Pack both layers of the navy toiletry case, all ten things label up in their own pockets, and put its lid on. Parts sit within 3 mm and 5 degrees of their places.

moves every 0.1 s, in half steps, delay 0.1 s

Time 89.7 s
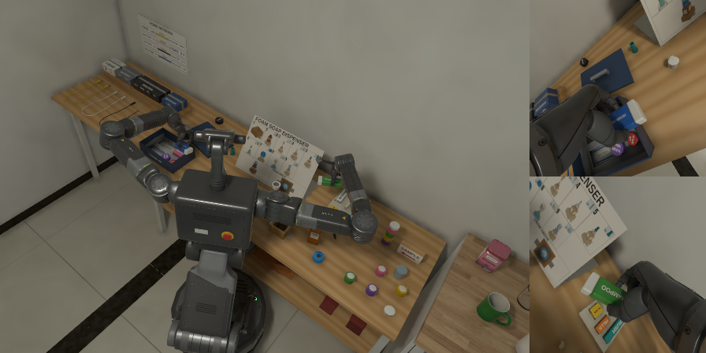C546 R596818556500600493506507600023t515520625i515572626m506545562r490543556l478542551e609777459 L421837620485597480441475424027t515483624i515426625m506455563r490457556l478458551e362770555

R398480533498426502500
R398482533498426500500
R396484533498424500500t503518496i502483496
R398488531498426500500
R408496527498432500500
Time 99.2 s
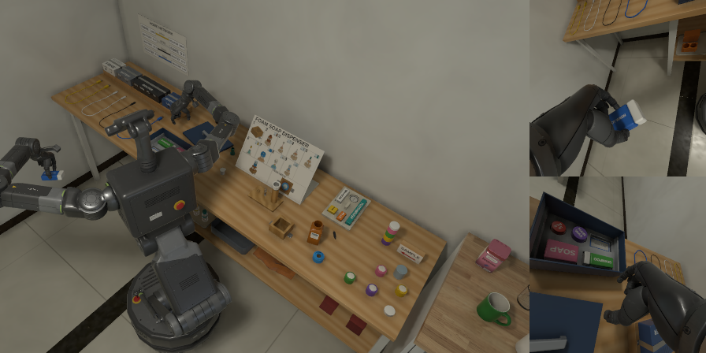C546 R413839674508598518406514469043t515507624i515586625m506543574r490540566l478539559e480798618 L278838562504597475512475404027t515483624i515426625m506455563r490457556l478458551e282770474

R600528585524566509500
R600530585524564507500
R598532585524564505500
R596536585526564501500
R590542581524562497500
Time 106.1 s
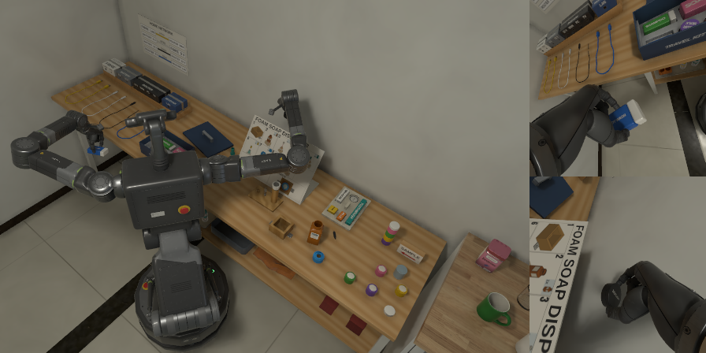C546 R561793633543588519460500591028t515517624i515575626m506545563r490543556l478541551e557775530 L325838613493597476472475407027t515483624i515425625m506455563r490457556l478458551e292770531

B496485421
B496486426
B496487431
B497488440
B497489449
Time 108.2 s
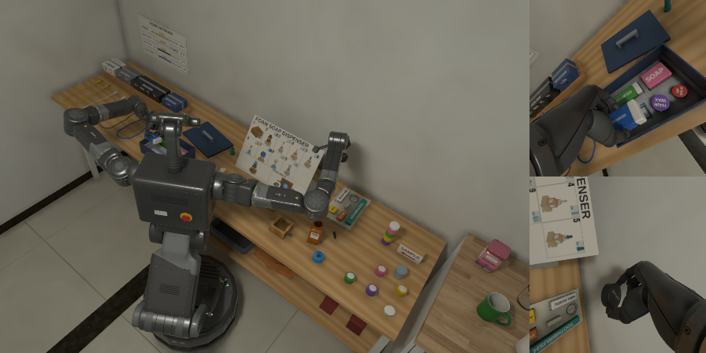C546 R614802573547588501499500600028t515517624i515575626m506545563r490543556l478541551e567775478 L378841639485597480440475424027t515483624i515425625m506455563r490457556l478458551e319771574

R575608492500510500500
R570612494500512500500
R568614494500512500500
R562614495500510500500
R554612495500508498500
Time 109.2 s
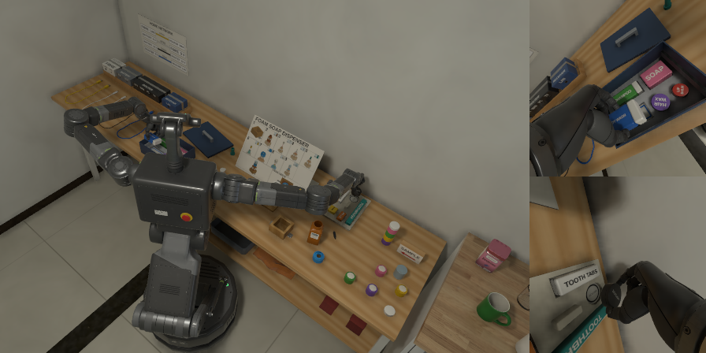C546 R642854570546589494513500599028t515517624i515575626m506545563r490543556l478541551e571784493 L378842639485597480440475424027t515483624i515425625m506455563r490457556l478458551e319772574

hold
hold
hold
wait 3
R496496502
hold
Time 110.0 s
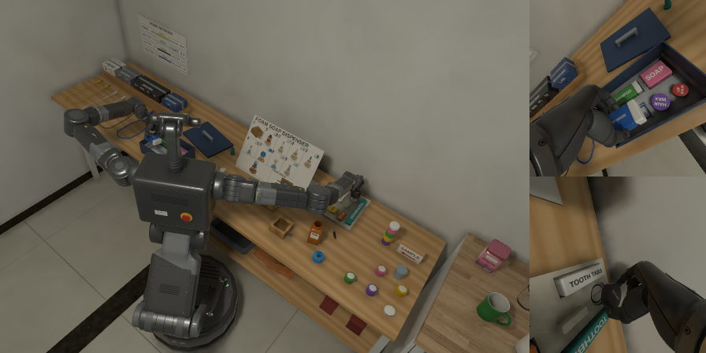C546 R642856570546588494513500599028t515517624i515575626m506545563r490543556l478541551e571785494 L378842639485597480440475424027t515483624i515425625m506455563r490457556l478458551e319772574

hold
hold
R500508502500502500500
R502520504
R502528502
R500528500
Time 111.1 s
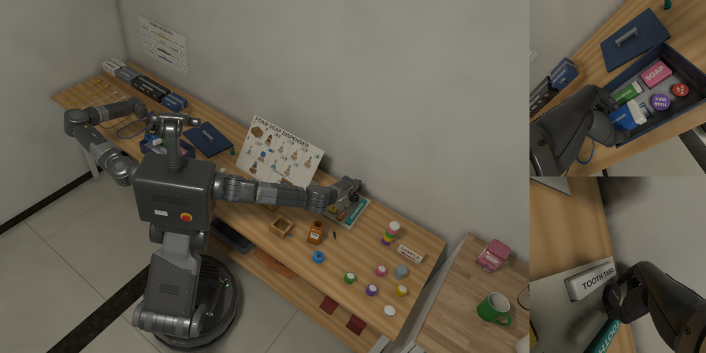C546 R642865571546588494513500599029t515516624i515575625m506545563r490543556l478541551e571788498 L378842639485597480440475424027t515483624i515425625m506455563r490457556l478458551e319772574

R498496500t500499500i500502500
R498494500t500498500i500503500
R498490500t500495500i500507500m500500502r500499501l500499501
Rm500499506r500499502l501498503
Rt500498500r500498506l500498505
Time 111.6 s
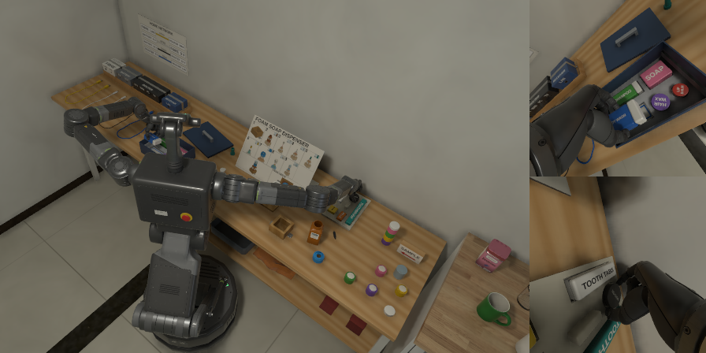C546 R642865571546588493513500599035t515512624i515580626m506545563r490543556l478541551e571788498 L378842639485597480440475424027t515483624i515425625m506455563r490457556l478458551e319772574

Ri500501500m500500506r500499504
Rm500500506r500499506l500500502
Rr500499505l501500502
Rr500499503
Rr500500502l500500502 L502506500
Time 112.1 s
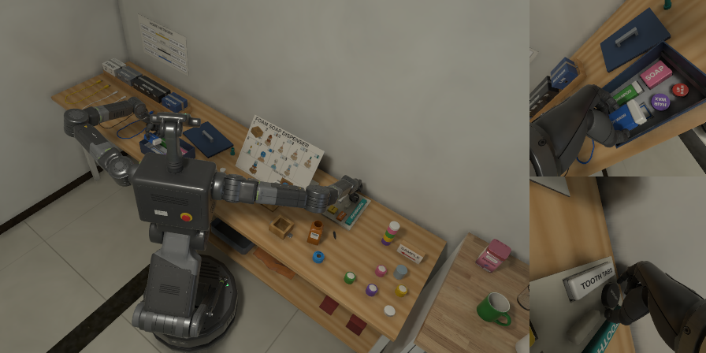C546 R642864571546588493513500599038t515510624i515583626m506544573r490540565l479539557e571788497 L378842639485597480440475424027t515483624i515425625m506455563r490457556l478458551e319772574

Rl500500502 L506520500500502502500
L508538502
L504552502
L498556500
R498496500 L498554498e507518510
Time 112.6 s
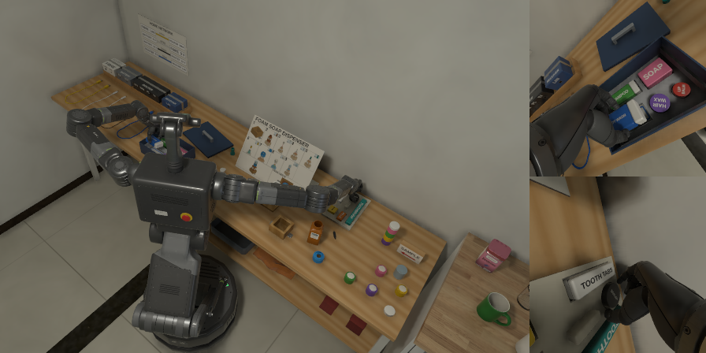C546 R642864571546588493513500599038t515510624i515583626m506544574r490540566l479539559e571788497 L379851639483597480440474424027t515483624i515425625m506455563r490457556l478458551e321775577

L498544500e508508508
L498532500
L498524500
L498522498
L498516498t501491499i501509499
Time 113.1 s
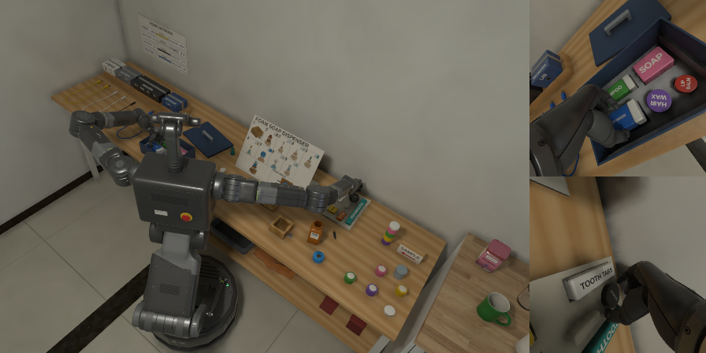C546 R642864571546588493513500599038t515510624i515583626m506544574r490540566l479539559e571788498 L379860639483597480440474424027t515483624i515425625m506455563r490457556l478458551e323778579

L498508500t500499500i500501500
Lt500501500i500499500
Lt500501500i500498500
L498496500t500501500i500497500
L498494500t500502500i500496500
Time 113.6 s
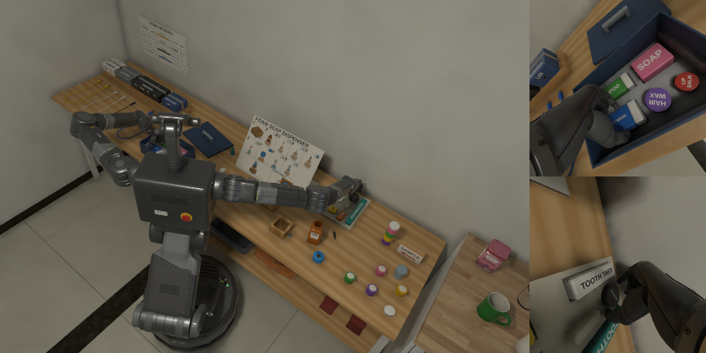C546 R642864571546588493513500599038t515510624i515583626m506544574r490540566l479539559e571788498 L379862639484597480440474424030t515485625i515425625m506455563r490457556l478458551e323778579

L498492500t500503500i500495500m500500501
Lt500502500i500497500m500501505r500502503l500500503
Lm500502507r500502506l501502505
Lm500501507r500501504l501502506
Lt500499500m500500506r500500502
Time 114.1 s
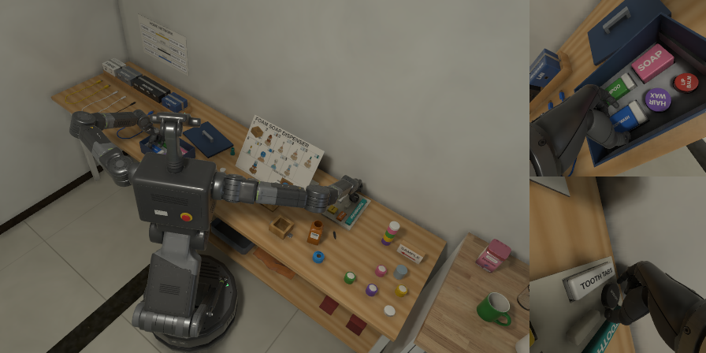C546 R642864571546588493513500599038t515510624i515583626m506544574r490540566l479539559e571788498 L379861639484597480440474424035t515488625i515419625m506457569r490459560l478460555e323778579

R498486500 L498488500r500500502
R498470500 L498468498l500500502
R496456494502506504500 L498440498r500500502
R489452485501514514500 L498416500m500500501r500500502
R481460473505526524500t500499500i500501500e499488488 L496408492502496496500r500500502l501501501e483466477
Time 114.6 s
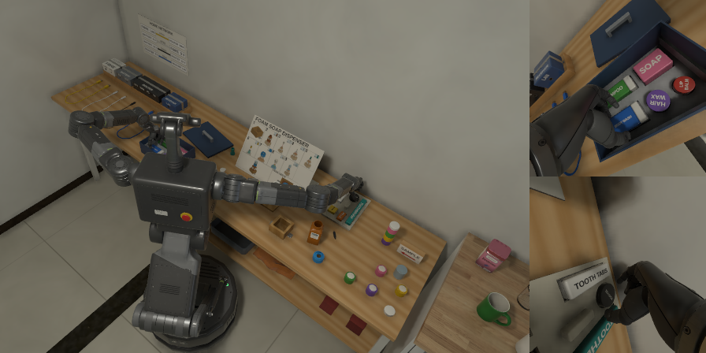C546 R642860571545589493515500599038t515510624i515583626m506544574r490540566l479539559e571786496 L379855639483597480440474424034t515487625i515419625m506456574r490459563l478460559e322776577

R474474459510540537500e496478466 L493412476508490492500r500500502
R469490448516550543500e494476462 L486424451515478489500
R467496444522554545500 L482428431525468483500
R469508450520544537500 L482444427527468483500
R478514465515530525500 L487464443521476487500
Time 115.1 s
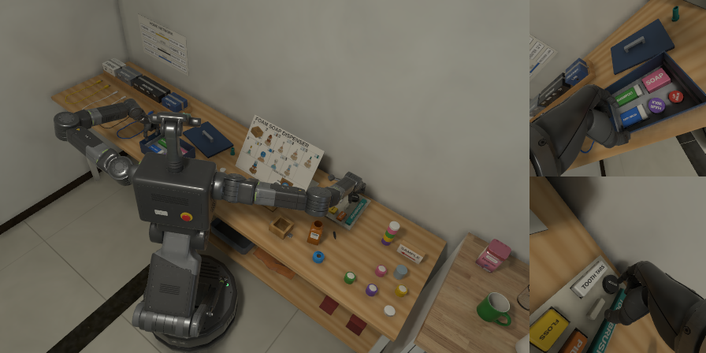C546 R633855559508600495552500585039t515510624i515584626m506544574r490540566l479539559e569779485 L377832629496600492453491412034t515487625i515419625m506456574r490459566l479461560e307773557

R489514485507516512500 L494480470512484493500
R496508498502506506500 L499494490
L500500502
hold
L498500502
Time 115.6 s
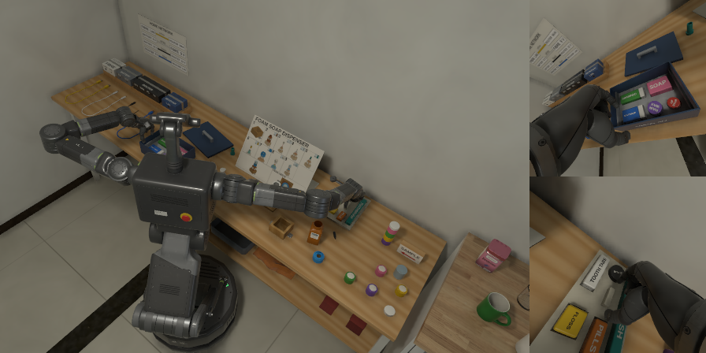C546 R631858555499600500561501579039t515510624i515584626m506544574r490540566l479539559e569778484 L377828623500600500461500408034t515487625i515419625m506456574r490459566l479461560e304775552

hold
hold
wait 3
R500500502
L496502504
hold
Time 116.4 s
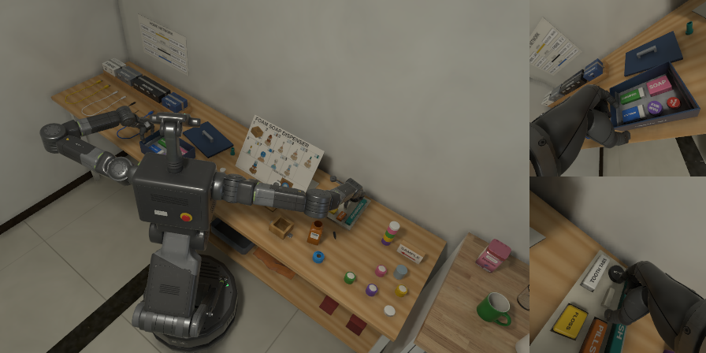C546 R631858556499600499561501580039t515510624i515584626m506544574r490540566l479539559e569779484 L376828623500600500461500408034t515487625i515419625m506456574r490459566l479461560e304775552

hold
hold
R496510502500500498500t500501500i500499500
R494522504t500506500i500495500m500500499r500500499
R494528504t500502500i500498500m500500501r499500500
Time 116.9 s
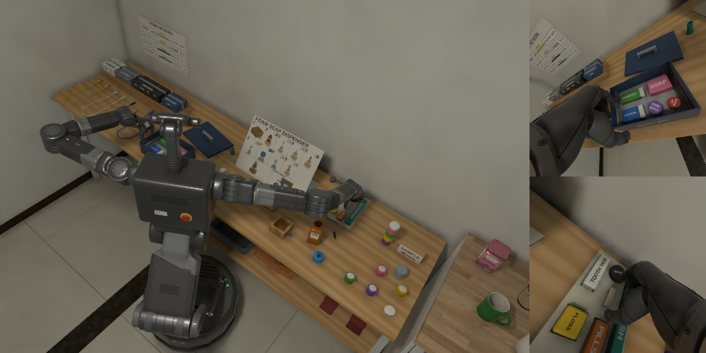C546 R631860556500600500561501579038t515510624i515583626m506544574r490540566l479539559e569779484 L376829623500600500461500408034t515487625i515419625m506456574r490459566l479461560e304775552

R496524502t500504500i500495500m500500501r499500500
R498514500t500504500i500495500r500500501
Ri500495500r501500500
Rt500504500i500495500
Rt500504500i500494500
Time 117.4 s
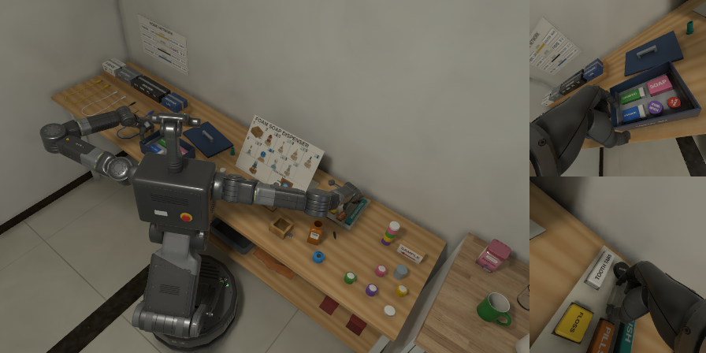C546 R631864556500600500561500579028t515517625i515575626m506544574r490540566l479539559e570780486 L376829623500600500461500408034t515487625i515419625m506456574r490459566l479461560e304775552

R498498502t500504500i500494500
Ri500496499
Rt501510498i501490498m500500497r500500498l500500499
Rt501517496i502484496r500500497l501500497
R498494500t501518496i502483496m500500497
R498476500t501518497i502482496m500500497r500500497l501501497
R498454500m500500497r499500497
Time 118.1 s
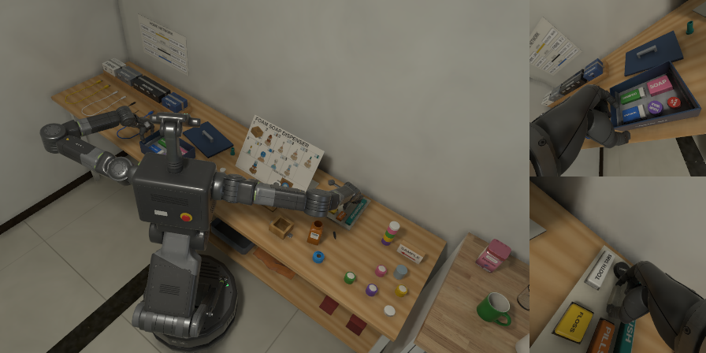C546 R630864556500600500561501580024t515519624i515573625m506544571r491540563l479539557e570780486 L376829623500600500461500408034t515487625i515419625m506456574r490459566l479461560e304775552

R500428502m500500497l500500498
R498412502m500500497r500500497l500500498
R498404502
R496404502m500500497r500501497l500501498
R496406504
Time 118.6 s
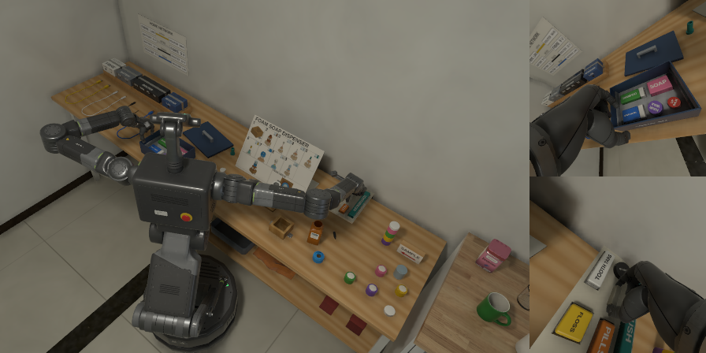C546 R631847556500600499561500579024t515519624i515572625m506544567r490540559l479540553e568775481 L376829623500600500461500408034t515487625i515419625m506456574r490459566l479461560e304775552

R496404504502498500500m500500497l500501498
R494404504t501518496m500501498r500501499l500501499
R490404503500498500500
R488402505
R486400507500496500500r499501499
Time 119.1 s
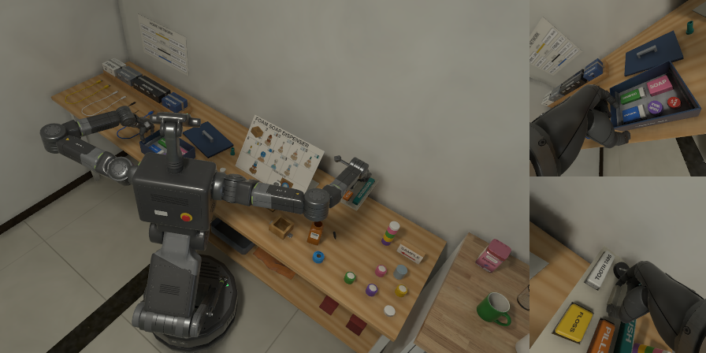C546 R629823556500600500560500580025t515519624i515573625m506545563r490542557l478541551e566772477 L376829623500600500461500408034t515487625i515419625m506456574r490459566l479461560e304775552

R482400509500494500500
R475402511500494500500
R465404514500492500500
R453410520500488500500
R437432527500484500500
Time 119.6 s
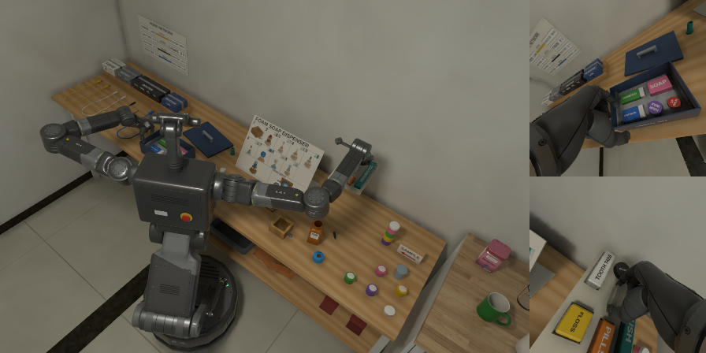C546 R623796559500600500555500583025t515519624i515573625m506545563r489542556l478541551e567771479 L376829623500600500461500408034t515487625i515419625m506456574r490459566l479461560e304775552

R420456532500480500500e502506504
R408480537500476500500
R398490541500474500500
R394496541500472502500
R392498540500472502500
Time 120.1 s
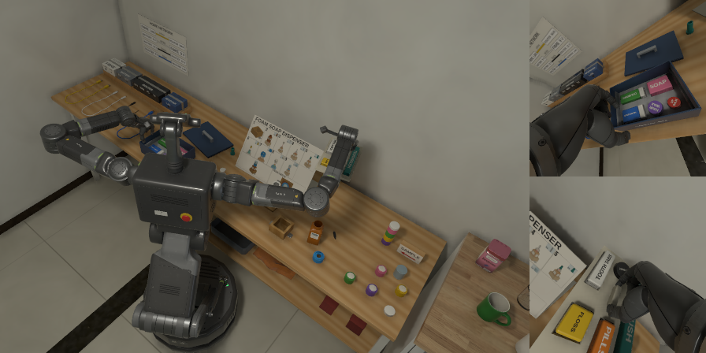C546 R604789566501600500540500592025t515519624i515573625m506545563r489542556l478541551e567771479 L376829623500600500461500408034t515487625i515419625m506456574r490459566l479461560e304775552

R394498543500472502500
R396498543500474500500
R396500543500474500500
R396498541502472502500
R396498541502472502500
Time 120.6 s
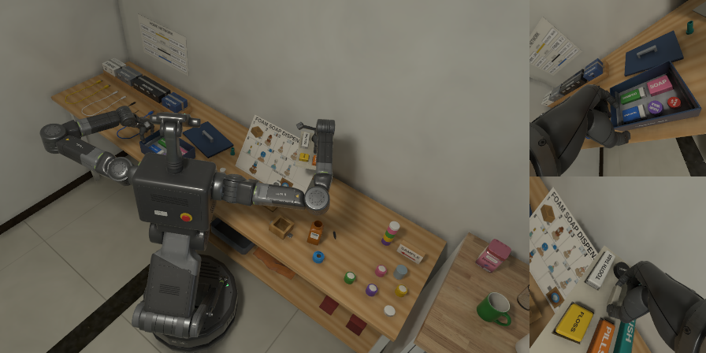C546 R574789578501600500514500599025t515519624i515573625m506545563r489542556l478541551e569775486 L376829623500600500461500408034t515487625i515419625m506456574r490459566l479461560e304775552

R396498541500472502500
R394498543500474500500
R396498543500474500500e507554600
R396498543500472500500
R396498541500472500500
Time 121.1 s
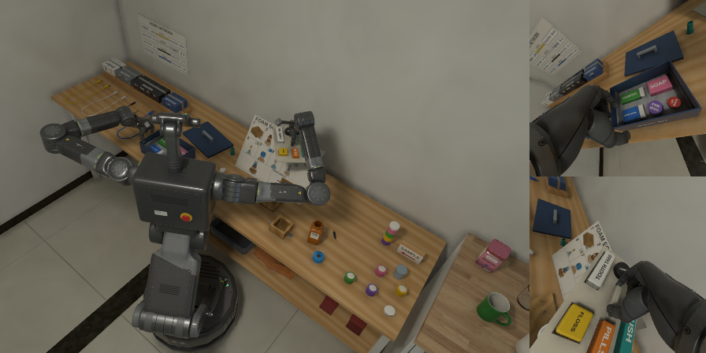C546 R547789589500600500490500599025t515519624i515573625m506545563r489542556l478541551e571788509 L376829623500600500461500408034t515487625i515419625m506456574r490459566l479461560e304775552

R394498541500472502500
R396498541500474502500
R398498541500474500500
R396498539500472500500
R396498539502472500500
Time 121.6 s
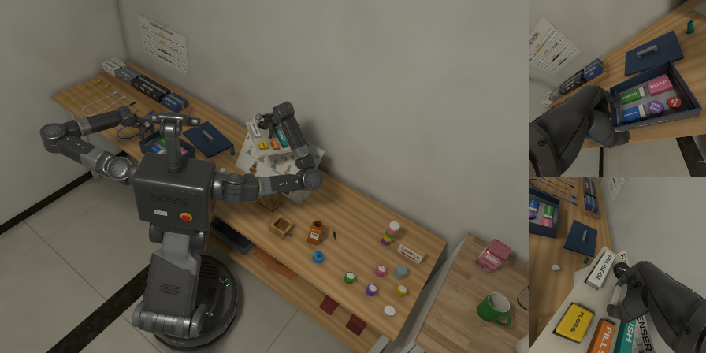C546 R520790599500600500466500594025t515519624i515573625m506545563r489542556l478541551e564794536 L376829624500600500461500408034t515487625i515419625m506456574r490459566l479461560e304775552

R396498539502474502500
R396498539500474502500 L500498498
R398498537500474500500
R396498539502472500500
R398498539502472502500
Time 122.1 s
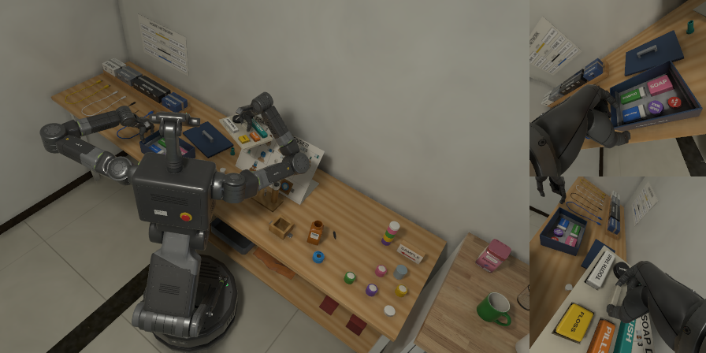C546 R496790609500600499446501584025t515519624i515573625m506545563r489542556l478541551e553795554 L376829624500600500461500408034t515487625i515419625m506456574r490459566l479461560e304775552

R398498537502472502500
R402504535500474500500
R408526533500476500500
R422550528502480502500
R445574519502486502500
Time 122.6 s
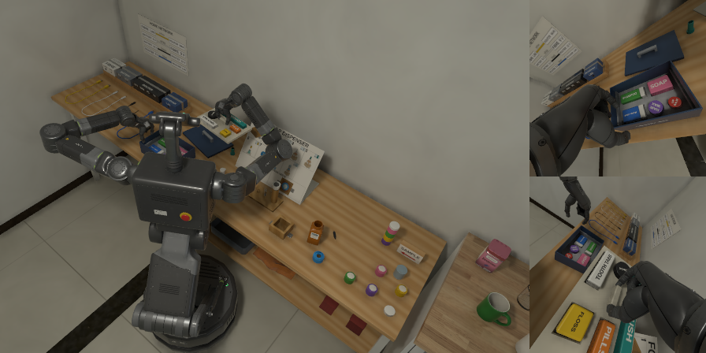C546 R469793619500600499427501569025t515519624i515573625m506545563r489542556l478541551e536794570 L376829624500600500461500408034t515487625i515419625m506456574r490459566l479461560e304775552

R463588512502490502500
R478596507502494500500
R488594503502496500500
R494596500e509550476
R498586498
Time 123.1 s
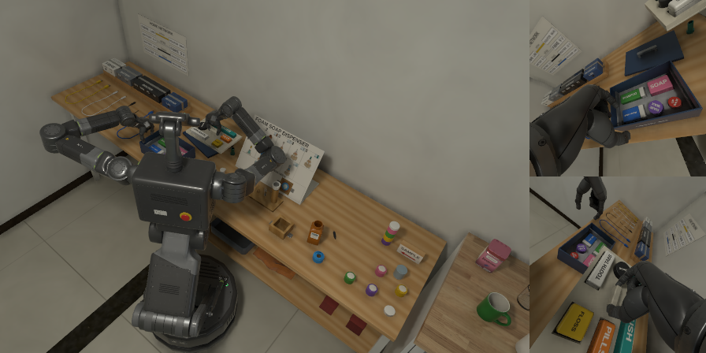C546 R459818623500600500421500562025t515519624i515573625m506545563r489542556l478541551e532810568 L376829624500600500461500408034t515487625i515419625m506456574r490459566l479461560e304775552

R500568498
R502542498
R502518498
hold
hold
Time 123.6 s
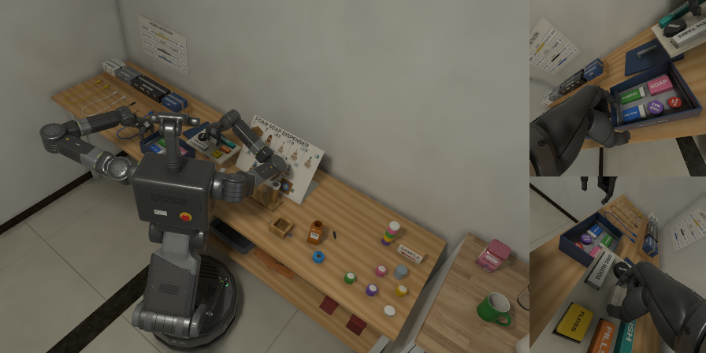C546 R458832623500600500421500562025t515519624i515573625m506545563r489542556l478541551e533816565 L376829624500600500461500408034t515487625i515419625m506456574r490459566l479461560e304775552

hold
hold
R502496496
R504496494
hold
R504496496
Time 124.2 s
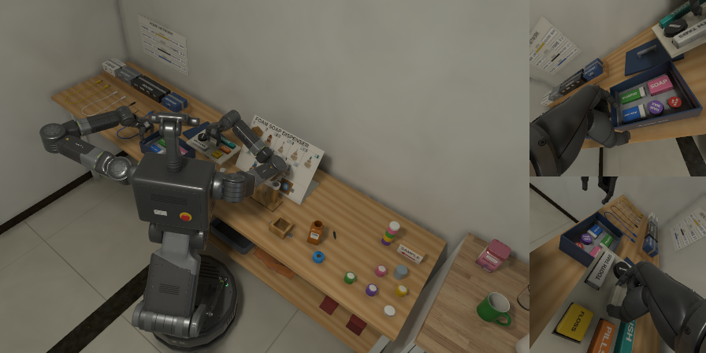C546 R459832623500600500421500562025t515519624i515573625m506545563r489542556l478541551e534816565 L376829624500600500461500408034t515487625i515419625m506456574r490459566l479461560e304775552

hold
hold
B500501500
B500507500
B499517500
B498529499
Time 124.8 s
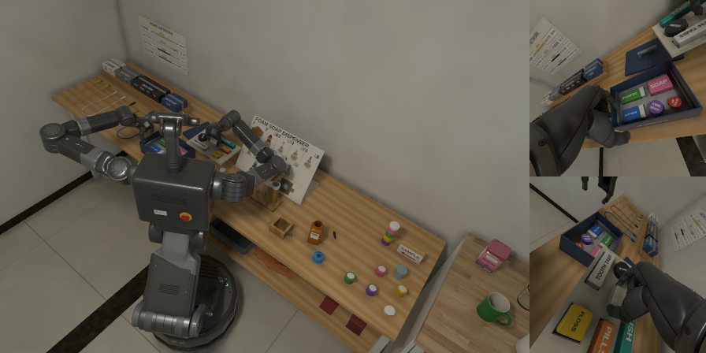C546 R458832623499600500421499562025t515519624i515573625m506545563r489542556l478541551e531816565 L375829624500600500461500408034t515487625i515419625m506456574r490459566l479461560e301775552

B497540499
B497549499
B497555500
B497558499
R504496498 B497559499
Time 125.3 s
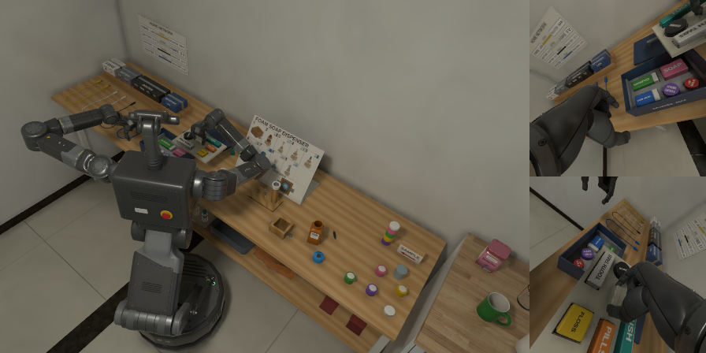C546 R437832624500600500421500562025t515519624i515573625m506545563r489542556l478541551e512816566 L354829626501600500461500408034t515487625i515419625m506456574r490459566l479461560e282775554

B497557499
B497553500
B497548499
B498538499
B499528499
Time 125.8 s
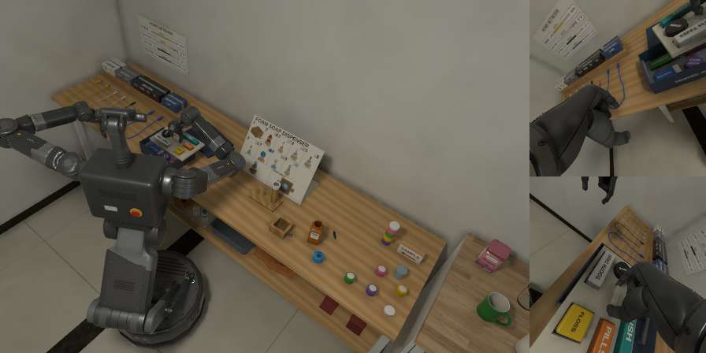C546 R406831627500600500422500562025t515519624i515573625m506545563r489542556l478541551e479816569 L323829628501600500461500408034t515487625i515419625m506456574r490459566l479461560e250775558

B499516499
hold
hold
hold
hold
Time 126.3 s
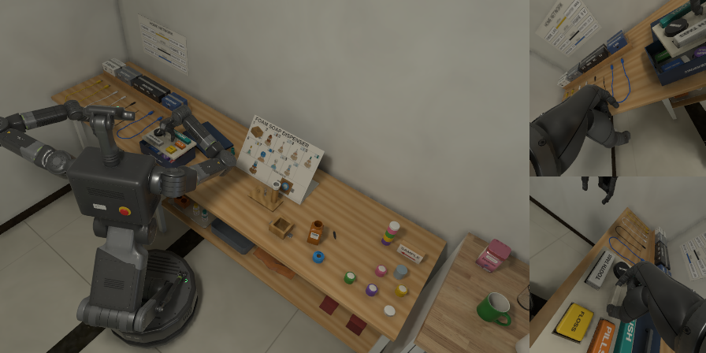C546 R402831627500600500422499562025t515519624i515573625m506545563r489542556l478541551e475816569 L319829629500600500460500408034t515487625i515419625m506456574r490459566l479461560e246775559

hold
hold
hold
hold
hold
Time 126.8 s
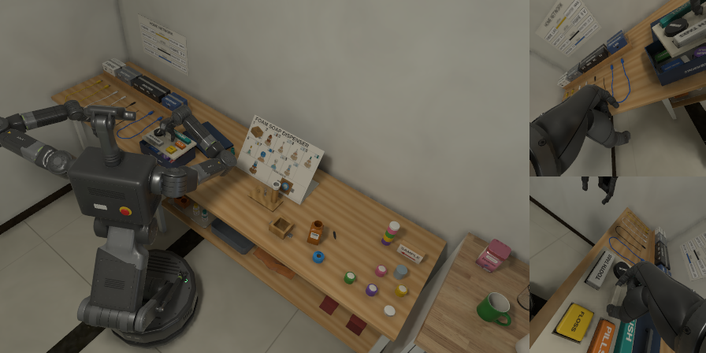C546 R401831627500600500422499562025t515519624i515573625m506545563r489542556l478541551e475816569 L318829629500600500460500408034t515487625i515419625m506456574r490459566l479461560e246775558

hold
R491508518
R482518537
R473532557
R469540566
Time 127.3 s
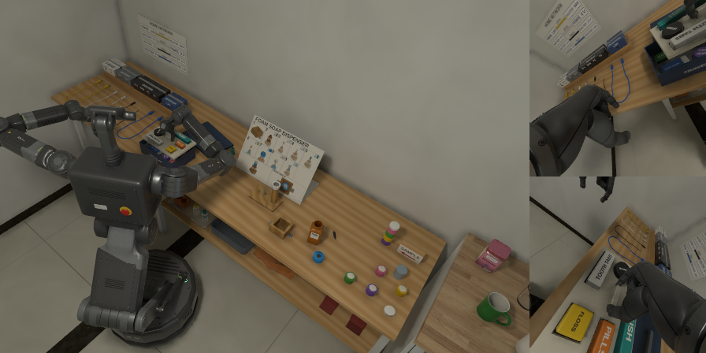C546 R400833630499600500422499562025t515519624i515573625m506545563r489542556l478541551e473816571 L318828629500600500460500408034t515487625i515419625m506456574r490459566l479461560e246775558

R475538553500498500500
R484530533
R493516516500500500500
hold
R498498502
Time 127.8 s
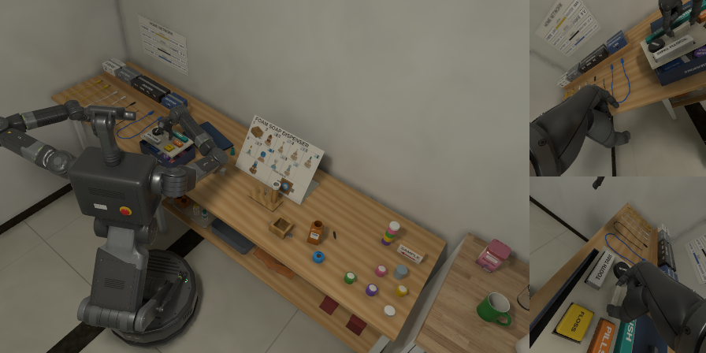C546 R395842641500600499421500562025t515519624i515573625m506545563r489542556l478541551e465818575 L318829629500600500460500408034t515487625i515419625m506456574r490459566l479461560e246775558

hold
hold
hold
hold
R498500504
R496502506
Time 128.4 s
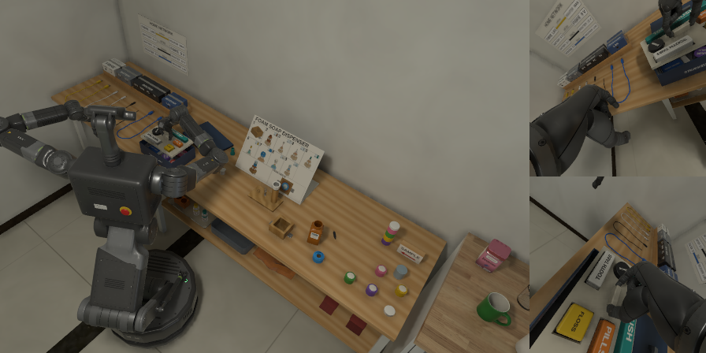C546 R395841641500600500422500562025t515519624i515573625m506545563r489542556l478541551e465818575 L318829629500600500460500408034t515487625i515419625m506456574r490459566l479461560e246775558

R496502506
hold
hold
hold
R498500498504500498500
R496500492508500498500
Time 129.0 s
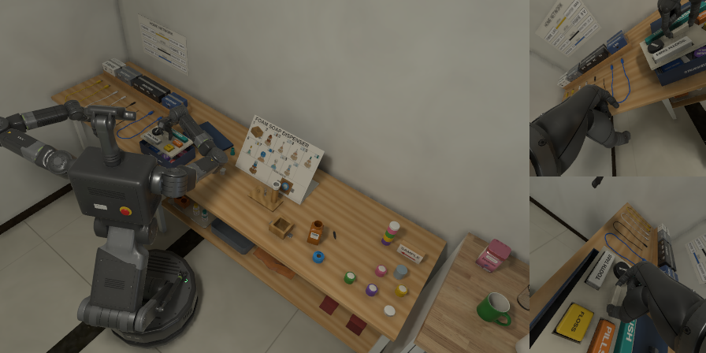C546 R395842641500600500422500562025t515519624i515573625m506545563r489542556l478541551e464818575 L318829629500600500460500408034t515487625i515419625m506456574r490459566l479461560e246775558

R497500488510500499500
R497500488510500499500
R497502488508500498500
R497502490508500498500
R497502490506500498500
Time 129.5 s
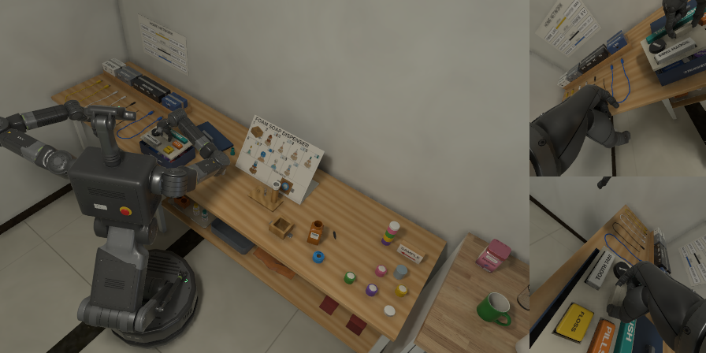C546 R395842639501600508422496562025t515519624i515573625m506545563r489542556l478541551e467820572 L318829629500600500460500408034t515487625i515419625m506456574r490459566l479461560e246775558

R499504490504500498500
R500506492
R500506492
R500508494
R498508498
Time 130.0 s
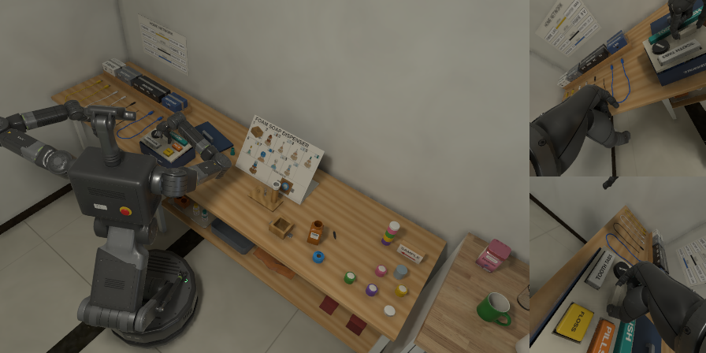C546 R395843636502599511422495562025t515519624i515573625m506545563r489542556l478541551e469822570 L318829629500600500460500408034t515487625i515419625m506456574r490459566l479461560e246775558

R498510502498500500500
R498512502
R498512504498500502500
R498512504496500502500
R498510504494500502500
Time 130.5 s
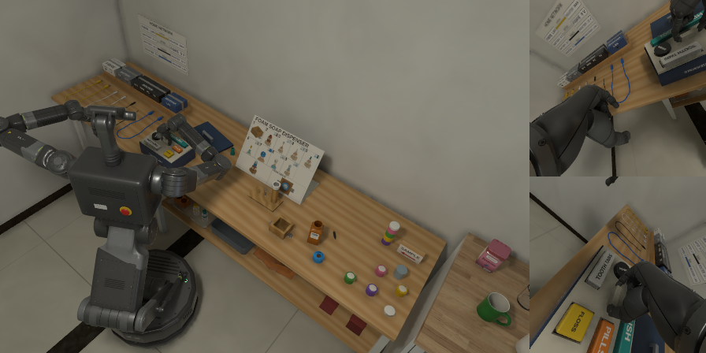C546 R395847636501600510422495562025t514519624i515573625m506545563r489542556l478541551e469823569 L318829629500600500460500408034t515487625i515419625m506456574r490459566l479461560e246775558

R498510504494500500500
R498510506494500500500
R498510506494500502500
R498510506494500502500
R500510506494500500500
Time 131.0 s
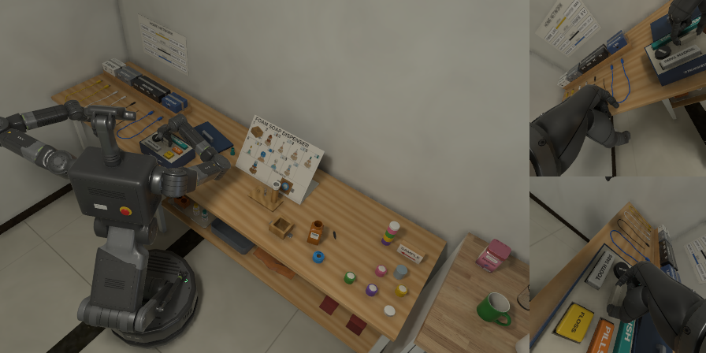C546 R395850636500600504422498562025t514519624i515573625m506545563r489542556l478541551e468824570 L318829629500600500460500408034t515487625i515419625m506456574r490459566l479461560e246775558

R500510506494500500500
R498512506
R498512506496500502500
R498510504
R498510504498500500500
